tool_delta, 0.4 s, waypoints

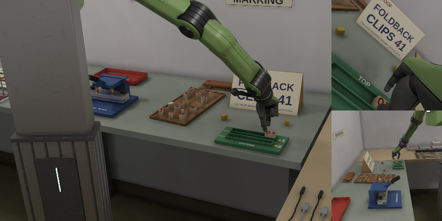R 304 747 1505, 9 99 -6, 44 1 90, 15, tips 15 26 124, 15 68 125, 6 44 66, -10 42 58. Base. Camera 813, -3 41 91, 100 6 0

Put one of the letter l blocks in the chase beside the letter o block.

R528506487502506489501t500499500i500500500m500499505r500499507 B500500500
